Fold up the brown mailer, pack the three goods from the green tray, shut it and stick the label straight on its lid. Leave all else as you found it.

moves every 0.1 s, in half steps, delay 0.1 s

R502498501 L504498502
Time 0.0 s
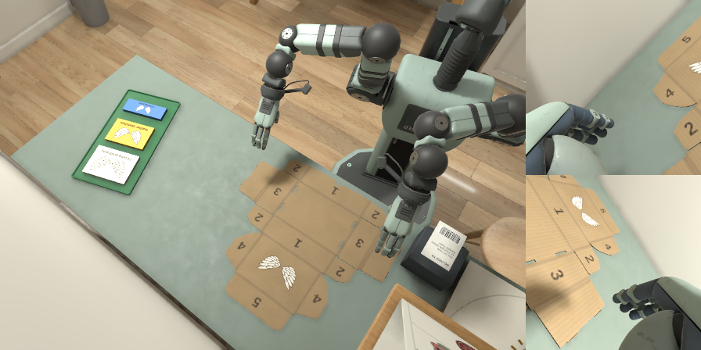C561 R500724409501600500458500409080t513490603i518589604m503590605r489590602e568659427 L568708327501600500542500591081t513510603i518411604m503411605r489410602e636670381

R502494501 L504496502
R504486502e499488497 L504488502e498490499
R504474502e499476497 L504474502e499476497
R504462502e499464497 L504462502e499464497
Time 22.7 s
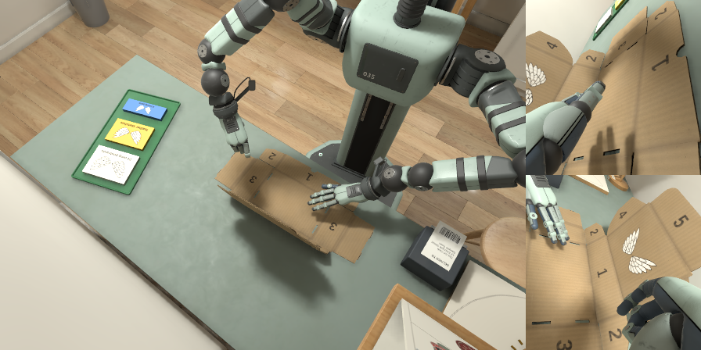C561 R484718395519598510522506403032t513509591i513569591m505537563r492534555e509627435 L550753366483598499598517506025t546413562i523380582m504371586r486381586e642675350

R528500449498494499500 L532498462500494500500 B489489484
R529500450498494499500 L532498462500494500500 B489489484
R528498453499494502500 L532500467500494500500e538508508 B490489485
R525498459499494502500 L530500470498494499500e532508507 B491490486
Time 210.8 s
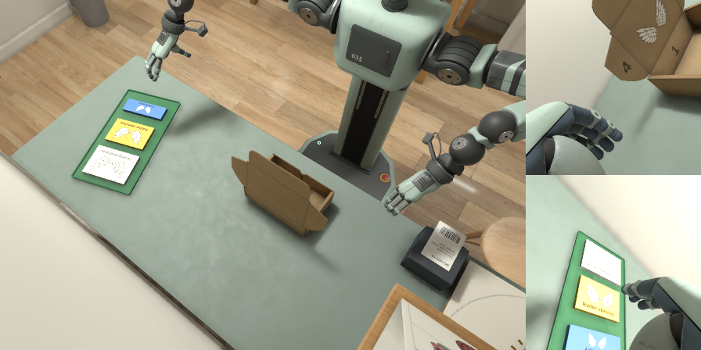C561 R428704454504600504425505434080t512476595i517603597m503604597r489604593e471662526 L581715350486599493585516551044t513489605i518432605m503432605r490432602e674658386

B495453560
B495448565
B495447567
B495452562
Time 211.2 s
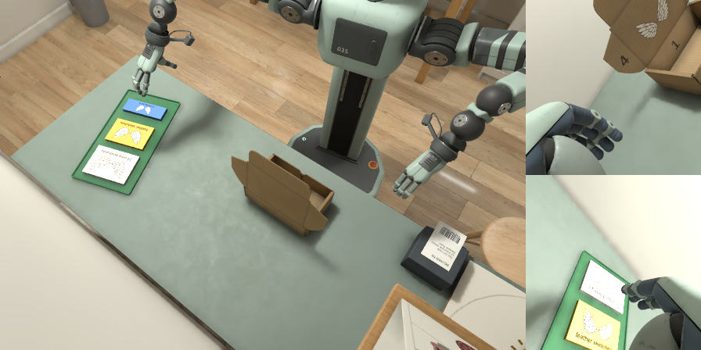C561 R419705440504600504438505422080t512476595i517603597m503604597r489604593e450662518 L587715363488599490575516564044t513489605i518432605m503432605r490432602e673658413

B496459553
B497469540
B498483523
hold
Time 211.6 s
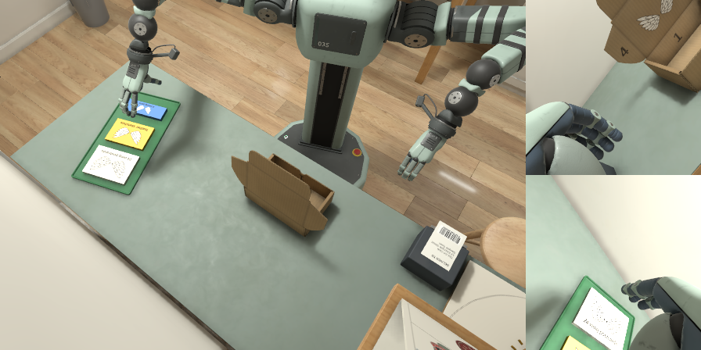C561 R413705424503600505451506413080t512476595i517603597m503604597r489604593e432662506 L591715376490599488564516575044t513489605i518432605m503432605r490432602e669658438

hold
hold
L501498503
hold
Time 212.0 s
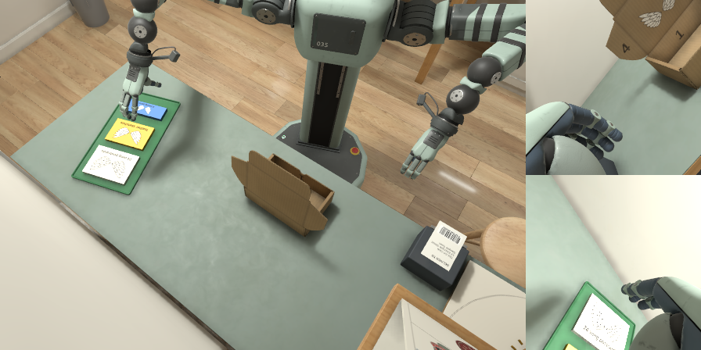C561 R415704422502600505452505412080t512476595i517603597m503604597r489604593e431662505 L593715376489599488563516576044t513489605i518432605m503432605r490432602e669658440

hold
hold
hold
hold
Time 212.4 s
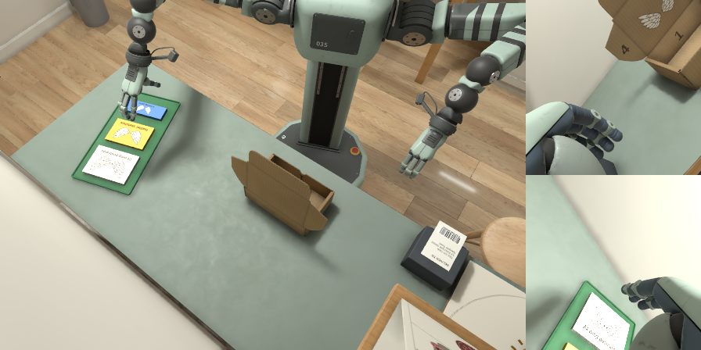C561 R413705423503600505452506412080t512476595i517603597m503604597r489604593e431662505 L592715376490599488563516576044t513489605i518432605m503432605r490432602e669658440

hold
hold
hold
hold
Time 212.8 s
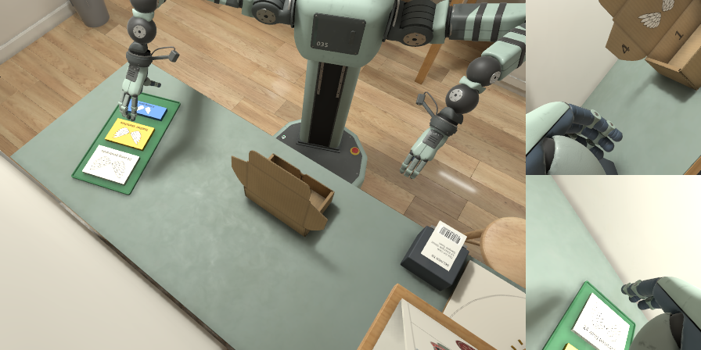C561 R414705423503600505452505412080t512476595i517603597m503604597r489604593e431662505 L592715376489599488563516576044t513489605i518432605m503432605r490432602e669658440

hold
hold
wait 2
R465524480497494501500e496510485
R428552460497488501500
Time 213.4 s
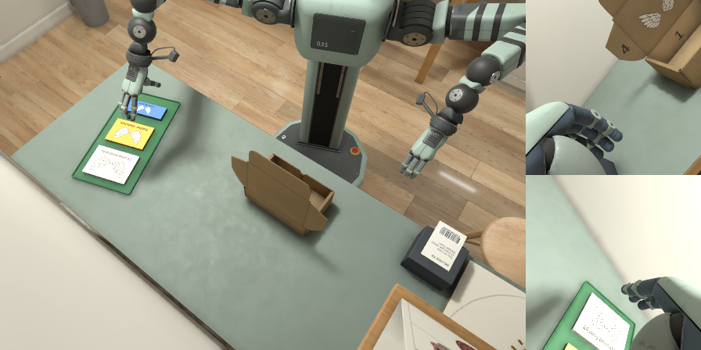C561 R413705422502600504453505412080t512476595i517603597m503604597r489604593e431662505 L592715376489599488563516576044t513489605i518432605m503432605r490432602e669658440

R409568450497484501500
R409564449495484502500
R410564451494484504500
R418564455494486504500
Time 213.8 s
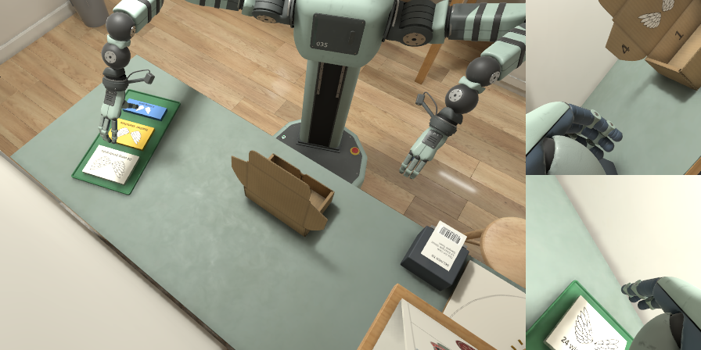C561 R394719412502600502462503407080t512476595i517603597m503604597r489604593e431662496 L592715376490599488563516576044t513489605i518432605m503432605r490432602e668658440

R435580464496488503500
R460590473496492503500
R479562488
R494522499497498501500
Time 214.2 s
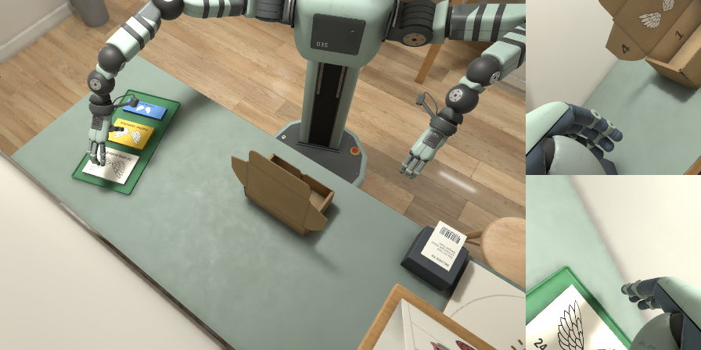C561 R381736405500600501469501405080t512476595i517603597m503604597r489604593e431667480 L592715376489599488563516576044t513489605i518432605m503432605r490432602e669658440

hold
hold
hold
hold
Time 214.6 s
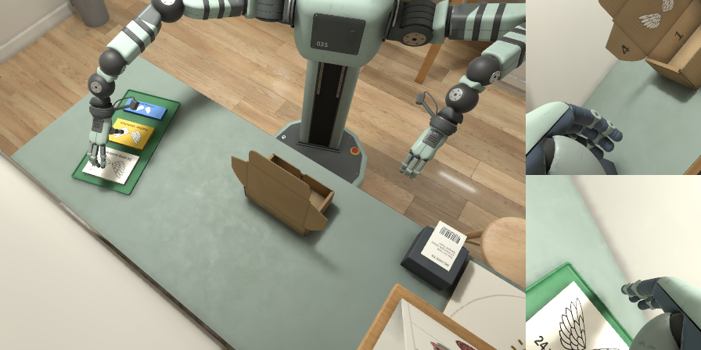C561 R381737405500600500470500405080t512476595i517603597m503604597r489604593e431669480 L592715376489599488563516576044t513489605i518432605m503432605r490432602e669658440

hold
hold
hold
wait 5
R485530490500502500500
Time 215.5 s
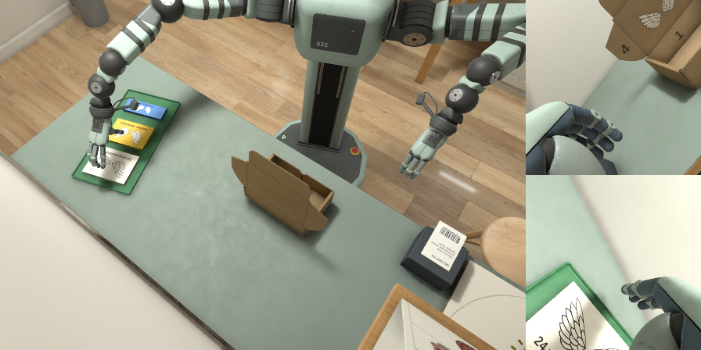C561 R381737405500600500470500405080t512476595i517603597m503604597r489604593e431669480 L592715376489599488563516576044t513489605i518432605m503432605r490432602e669658440

R472560480500504500500
R480574481
R491568491
R497548501
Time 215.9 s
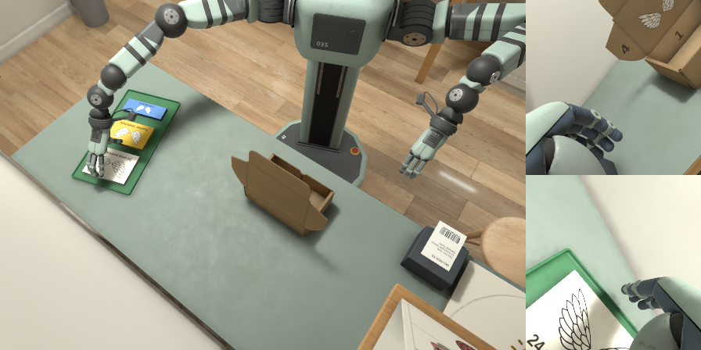C561 R376747402500600500468500405080t512476595i517603597m503604597r489604593e433677471 L592715376489599488563516576044t513489605i518432605m503432605r490432602e669658440

R503524504
R503508504
hold
hold
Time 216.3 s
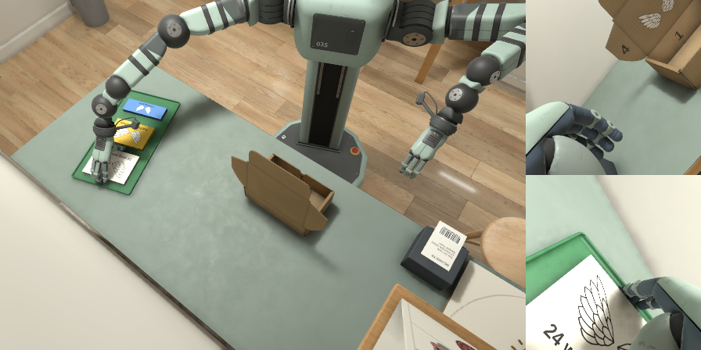C561 R376755402500600500468500405080t512476595i517603597m503604597r489604593e434682469 L592715376489599488563516576044t513489605i518432605m503432605r490432602e669658440

hold
hold
R503498504
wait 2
Ri500499499m500499500
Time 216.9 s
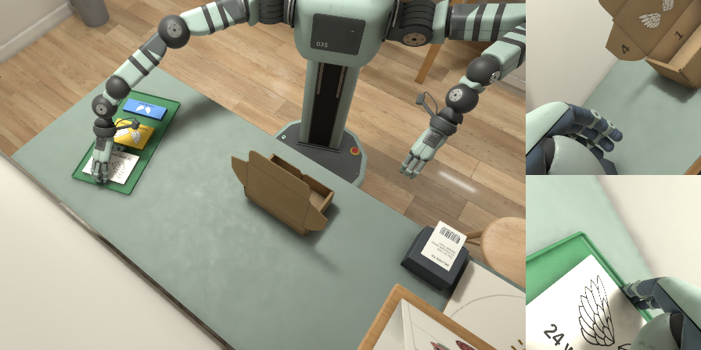C561 R376755402500600500468500405080t512476595i517603597m503604597r489604593e434682469 L592715376489599488563516576044t513489605i518432605m503432605r490432602e669658440

Rt500504503i500489506m500496503r500497503
Rt500507504m500493505r500493505
Rt500510506m500490506r500490506
Rt500505503i500492504m500501499r500490506
Rt501504501i500490504m500503497r500493504
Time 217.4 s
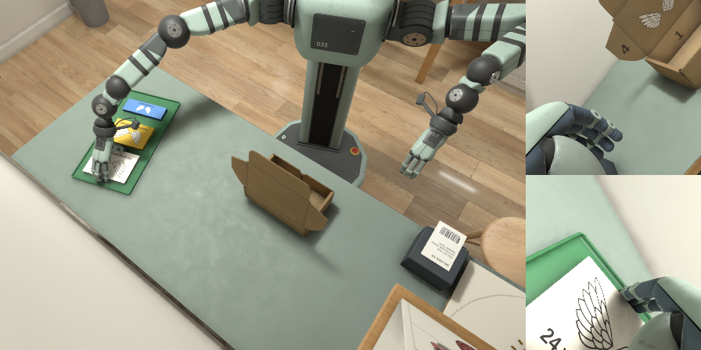C561 R376755402500600500468500405080t512478597i517596601m503597601r489598598e434682469 L592715376489599488563516576044t513489605i518432605m503432605r490432602e669658440

Ri500490504r500497501
Rt500505502
Ri500490504r500498501
Rt499504502i500489504m500499500r500499500
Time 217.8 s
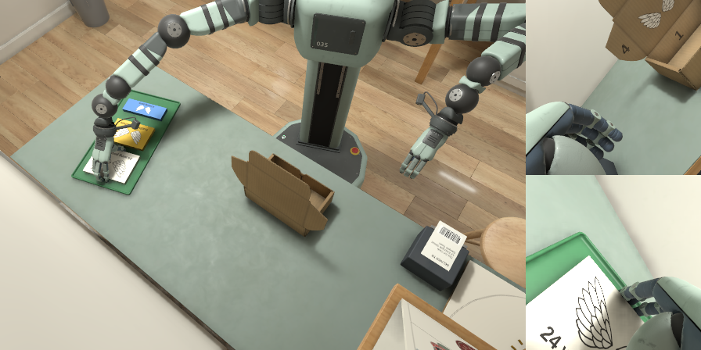C561 R376755402500600500468500405080t513480598i517596601m503600598r489594600e434682469 L592715376489599488563516576044t513489605i518432605m503432605r490432602e669658440

Rt499505502i500488505
Rt499506502r500497501
Rt499507503i500487505m500499501r501498501
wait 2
Rt499510503m500499500r500498501
Rt499511504i499486505
Rt499511504m500499500r500497501
Rr500496501
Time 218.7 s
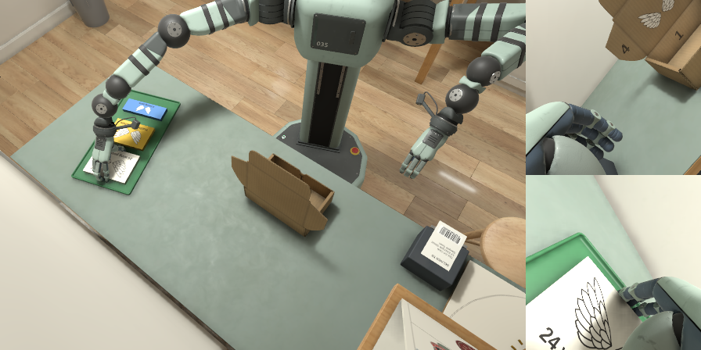C561 R376754402499600499468499405080t513480598i517594602m503598599r489592601e434682469 L592715376489599488563516576044t513489605i518432605m503432605r490432602e669658440

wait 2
R501486503
R503468504
R509436500
R518412500t501514505i500486504m500496503
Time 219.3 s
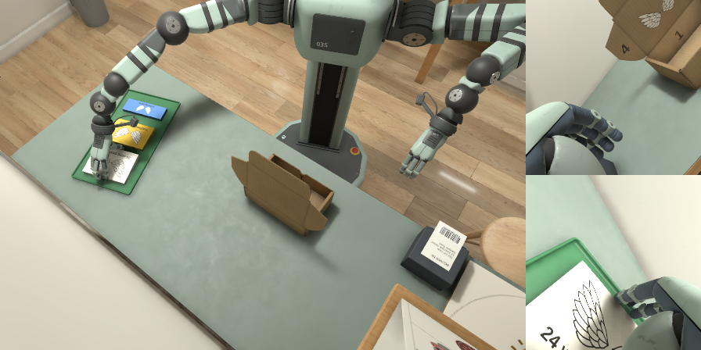C561 R376750402500600500468500405080t512485600i517586605m503598599r490590602e433680470 L592715376490599488563516576044t513489605i518432605m503432605r490432602e669658440

R531402500500502500500t501511503i500496501m500495503r500498501
R547410503500504500500t501509502m500495503
R557440506500506500500t500493499i501511497m500502501r500502500e493464546
R537478507t500492499m500500502
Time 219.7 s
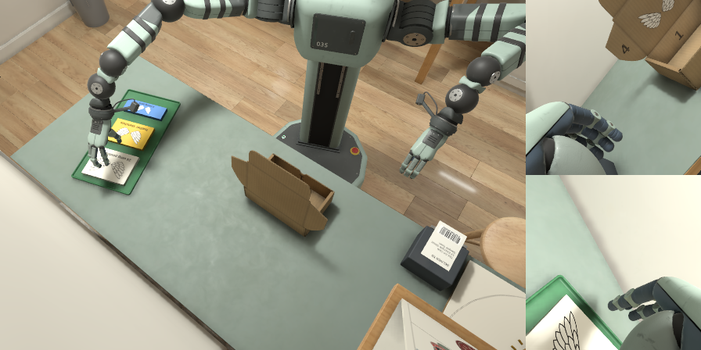C561 R384732401500600499466499406075t513498604i517579607m503593602r490588602e432666477 L592715376489599488563516576044t513489605i518432605m503432605r490432602e669658440

R512496504m500497503
Rt500497499i500504498m500497501
Rt500499500i500501500m500497502
Rm500498501
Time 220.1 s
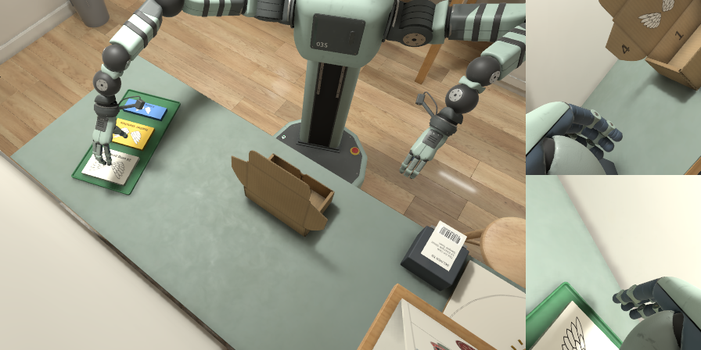C561 R387731402500600499465500406080t513489603i518588604m503592604r490591602e432665481 L592715376490599488563516576044t513489605i518432605m503432605r490432602e669658440

Ri500502499m500499500
R490508511499498502500t500496498i500505498m500504498r500504498
R471524522497496501500t500493496i500508495m500508495r500508495
R460534527496494500500t499490494i500510493m500510493r500509494
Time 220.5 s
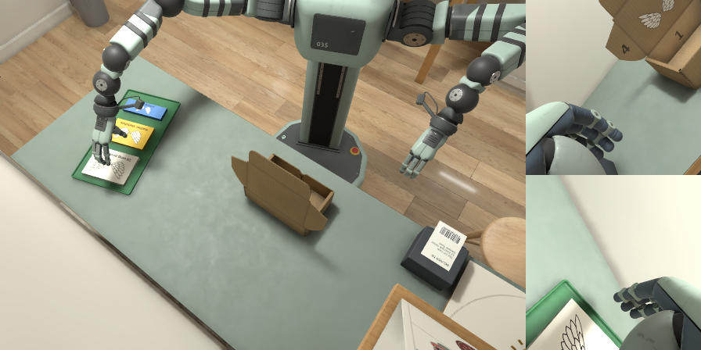C561 R385732403499600499466499406080t513487602i518592603m503593604r490593601e432665481 L592715376489599488563516576044t513489605i518432605m503432605r490432602e669658440

R457534528495494502500t499490494i500510493m500509494r500507495
R470522521t498493496m500506496r500506496
R488508510499498502500t500496497r500504497
R501498503
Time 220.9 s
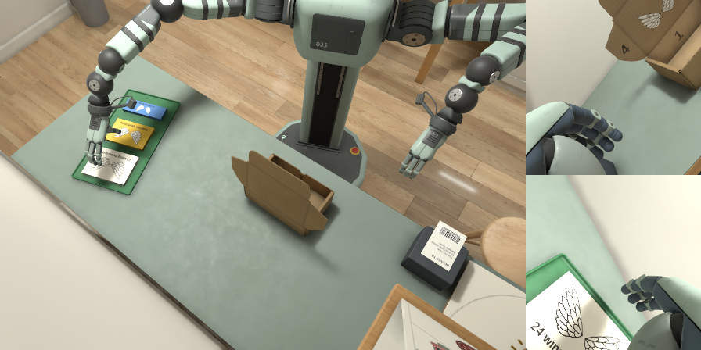C561 R377739408499600497469496405080t512476596i518602596m503603597r489602595e431670482 L592715376490599488563516576044t513489605i518432605m503432605r490432602e669658440

hold
Rt501500500
hold
R500508496
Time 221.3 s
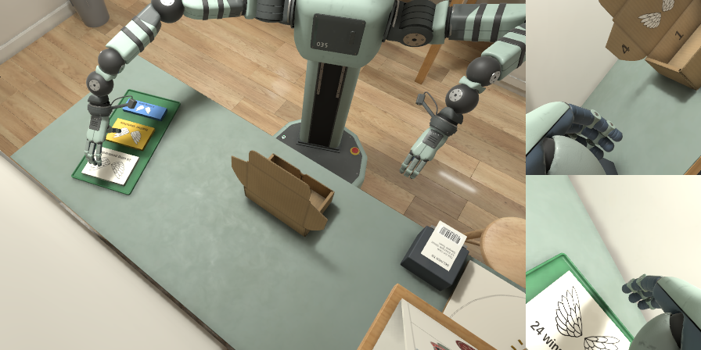C561 R377738408498600497469496405080t513476595i518603596m503603597r489604593e431670482 L592715376489599488563516576044t513489605i518432605m503432605r490432602e669658440

R495534478
R493558465
R496570471
R499562488498500499500
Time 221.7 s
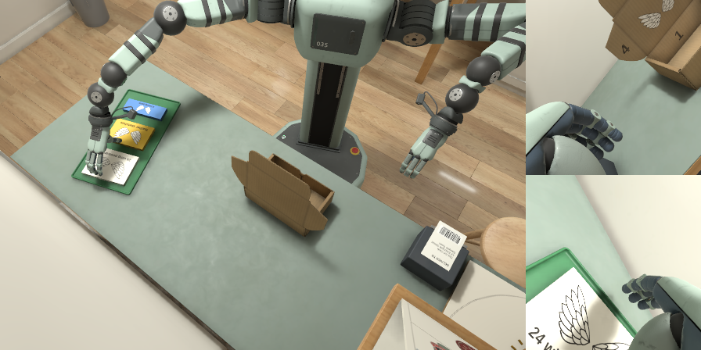C561 R376747403498600497469497405080t513476595i518603596m503603597r489604593e432675474 L592715376489599488563516576044t513489605i518432605m503432605r490432602e669658440

R502542501
R503520504
R504506502500500500500
hold
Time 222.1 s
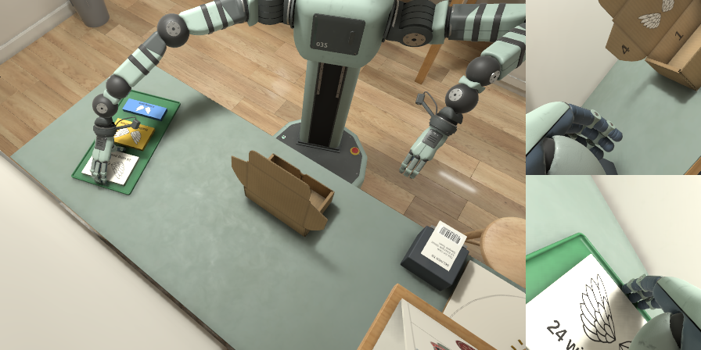C561 R375755402499600496469496405080t513476595i518603596m503603597r489604593e433683471 L592715376489599488563516576044t513489605i518432605m503432605r490432602e669658440

hold
hold
Rt500503502i500497502m500498502r500498502
Rt500506504i500494504m500494504r500495504
Rt500509506i500491506m500491506r500492506
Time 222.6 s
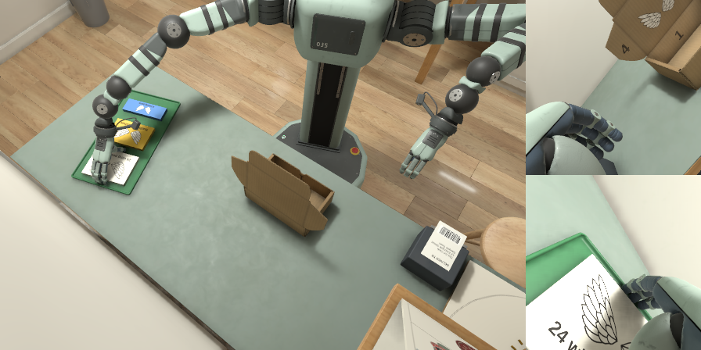C561 R376755402499600497469497405080t513476595i518602596m503603597r489603594e433683470 L592715376489599488563516576044t513489605i518432605m503432605r490432602e669658440

Rt500510505i500495503m500494503r500495503
Rt500506504i500501499r500494503
Rt500501499i500497501m500500499r500495503
Rt500505501i500494502m500498500r500499501
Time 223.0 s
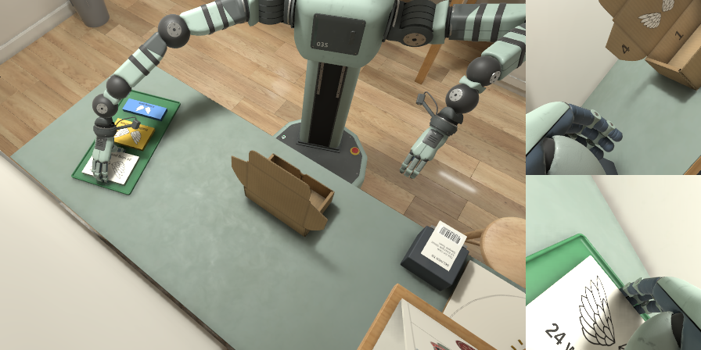C561 R376755402499600497469496405080t513479598i518598599m503597601r489597598e433683470 L592715376489599488563516576044t513489605i518432605m503432605r490432602e669658440

Rt500509502i500492503m501497500r500498501
Rt500509503i500494502r500496501
Rt500509504i500493503m500496502
Rm500496502r500497501
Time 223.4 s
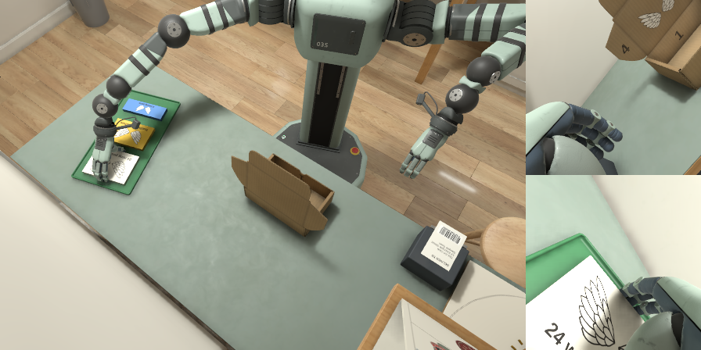C561 R376755402499600497469497405080t513481598i518596600m503596601r489595600e433683470 L592715376489599488563516576044t513489605i518432605m503432605r490432602e669658440

Rt499509503r500498501
Rr500499500
R501502503
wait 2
R501494503
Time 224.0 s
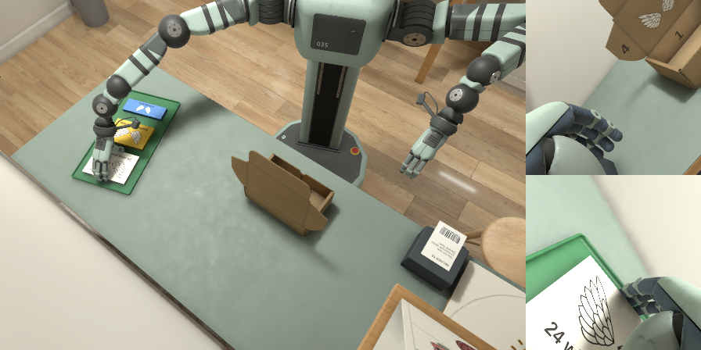C561 R376755402499600497469497405080t513482599i518596600m503595602r489595599e433683470 L592715376489599488563516576044t513489605i518432605m503432605r490432602e669658440

R503484504
R504470504
R507454504
R514434503
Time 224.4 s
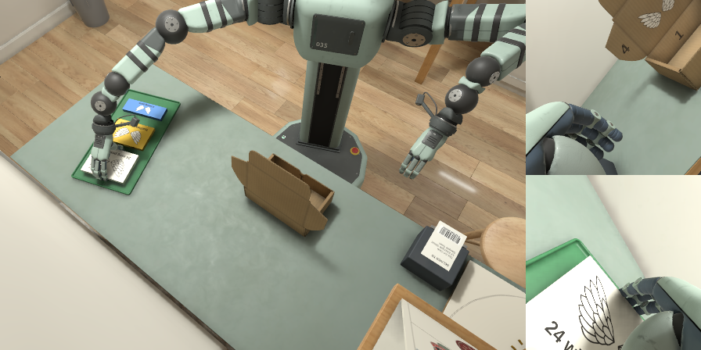C561 R376751402499600497469497405080t513483599i518596600m503596602r489596599e433680472 L592715376490599488563516576044t513489605i518432605m503432605r490432602e669658440

R521424502t498506502i500492503m500495501r501498501
R516448504
R507480504
hold
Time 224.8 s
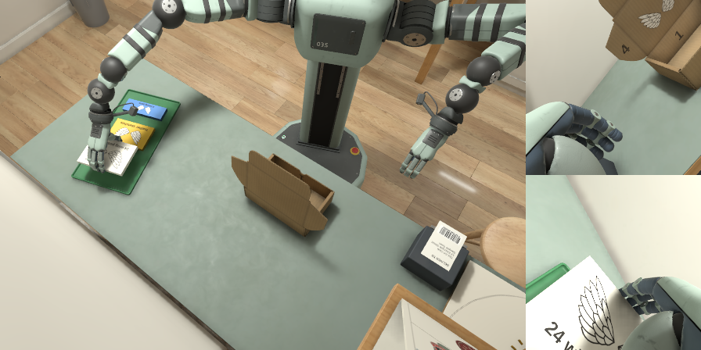C561 R379740402499600496469496405080t513483599i518596600m503595602r490596599e432671476 L592715376489599488563516576044t513489605i518432605m503432605r490432602e669658440

R500498500
R506492501
R536464504499500502500
R568440507499502502500e491466554
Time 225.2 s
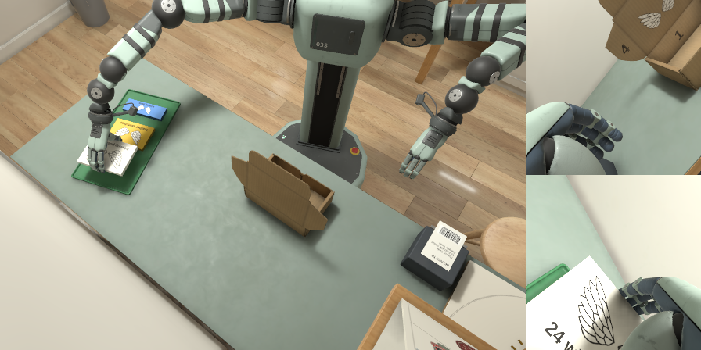C561 R380739402499600497469497405080t513483599i518596600m503595602r490596599e432671477 L592715376490599488563516576044t513489605i518432605m503432605r490432602e669658440

R599442511500506500500
R615460515502510501500
R625478517502514501500
R632490518501516498500
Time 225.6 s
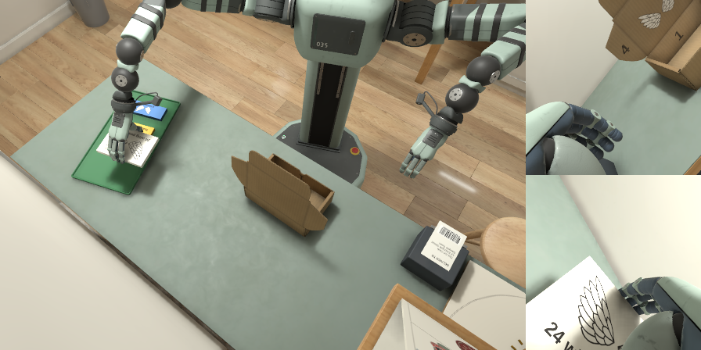C561 R401729403498600497464496407080t513483599i518596600m503595602r490596599e430665490 L592715376489599488563516576044t513489605i518432605m503432605r490432602e669658440

R636496518501516498500
R634496517501516498500
R633496515501516498500e511468463
R632496509501516498500
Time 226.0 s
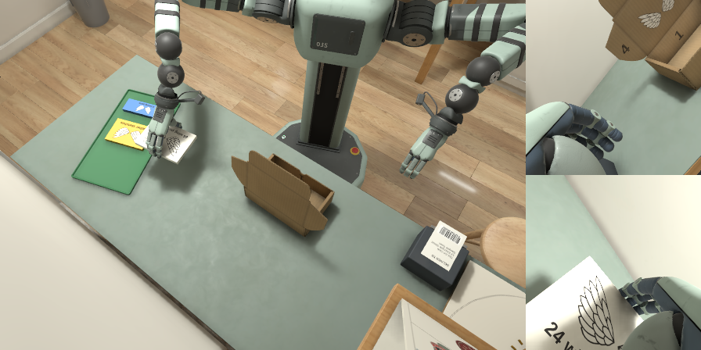C561 R430728406499600497453497412080t513483599i518596600m503595602r490596599e430663494 L592715376490599488563516576044t513489605i518432605m503432605r490432602e669658440

R626498502503518499500
R623496499503518499500
R630498499501516498500
R631500502498512499500
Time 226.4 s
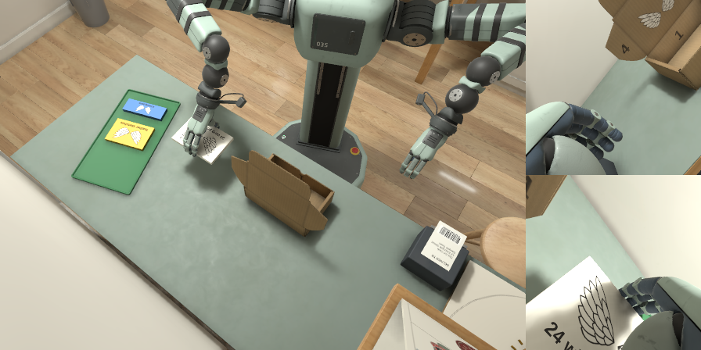C561 R456727405498600499442498418080t513483599i518596600m503595602r490596599e438650477 L592715376490599488563516576044t513489605i518432605m503432605r490432602e669658440

R621502491497508501500e610442396
R607504473497504501500e612460408
R596506454496502500500t499505502r500497501
R589506446496500500500
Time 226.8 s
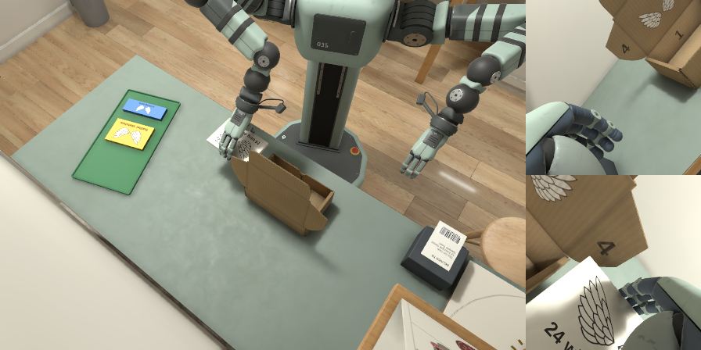C561 R481728401497600497438496421080t513483599i518596600m503595602r490596599e460638455 L593715376489599488563516576044t513489605i518432605m503432605r490432602e669658440

R585506441497498501500
R585506441496498503500e603502450
R584506443495500502500e603506459
R586504444495500502500
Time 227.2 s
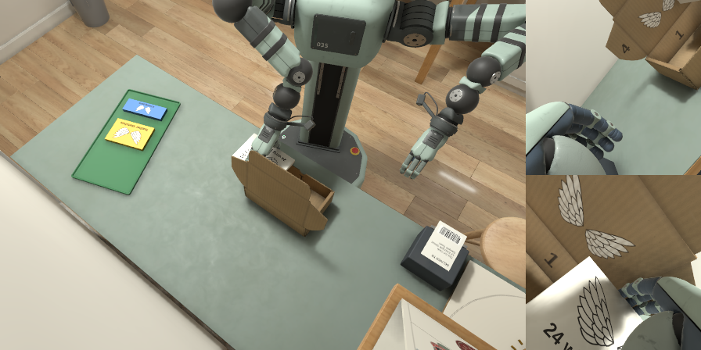C561 R499730387495600494439493421080t513482599i518595600m503595602r490595600e481638441 L592715376489599488563516576044t513489605i518432605m503432605r490432602e669658440

R583504445
R577504449497500501500
R546502469497500501500
R515500492
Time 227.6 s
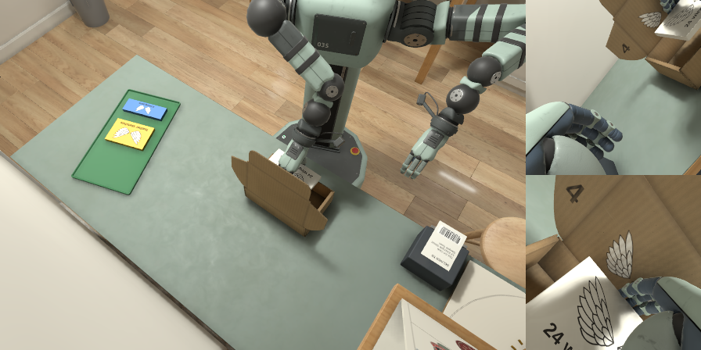C561 R516731374494600492439490422080t513482599i518595600m503595602r490595600e500643434 L593715376489599488563516576044t513489605i518432605m503432605r490432602e669658440

hold
hold
hold
hold
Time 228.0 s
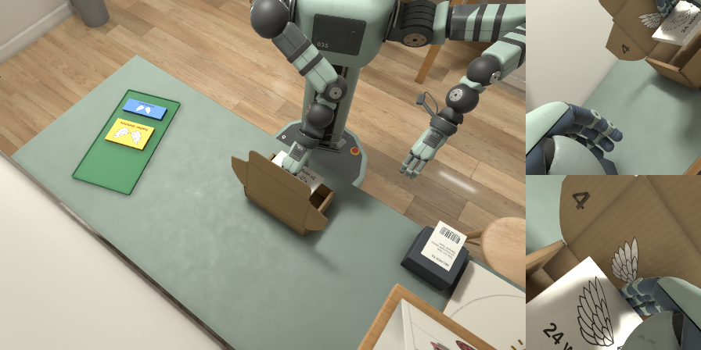C561 R516731374494599492439490422080t513482599i518595600m503595602r490595600e502644434 L592715376489599488563516576044t513489605i518432605m503432605r490432602e668658440

R497498501
hold
hold
hold
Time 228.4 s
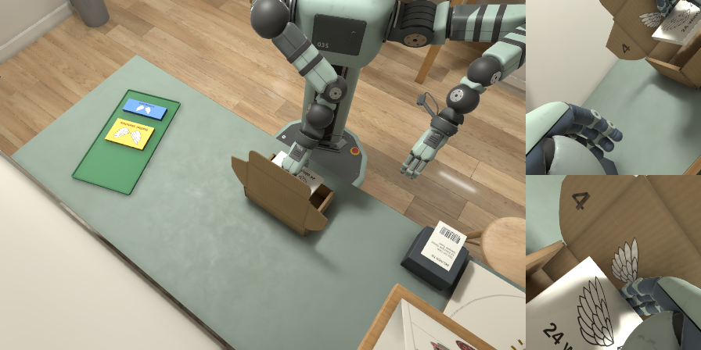C561 R516731374494599492439490422080t513482599i518595600m503595602r490595600e502644434 L593715376489599488563516576044t513489605i518432605m503432605r490432602e669658440

R493514496
R489530490
R493538488504500497500
R495538488504500496500
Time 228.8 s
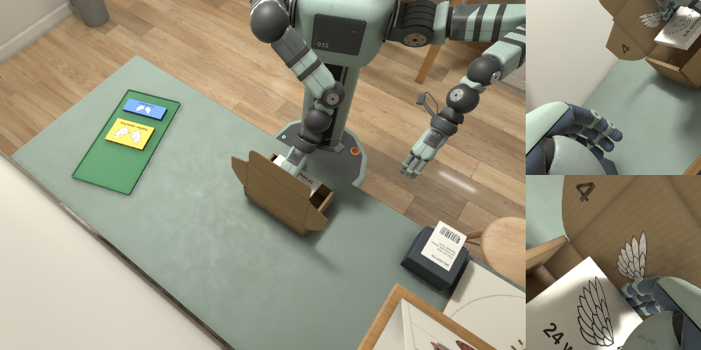C561 R515736372494600492439490421080t513482599i518595600m503595602r490595600e501646432 L593715376489599488563516576044t513489605i518432605m503432605r490432602e669658440

R498538490507500495500
R499538493507500495500
R499540497t501507502i499494502
R500540500
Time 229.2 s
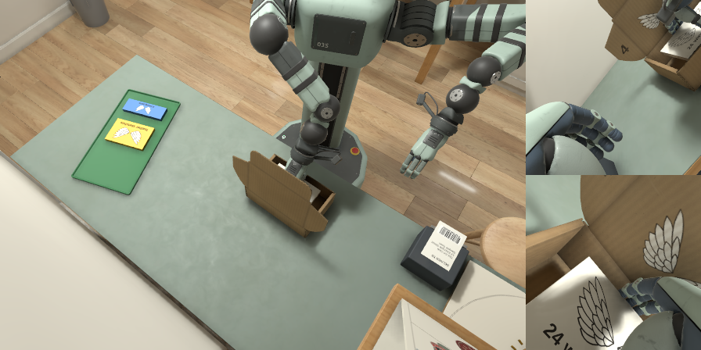C561 R515744370498600497438497421080t513481599i518595600m503595602r490595600e501652429 L593715376489599488563516576044t513489605i518432605m503432605r490432602e669658440

R499542502
R498538504
R498526504t497505502i500493503
R498516504
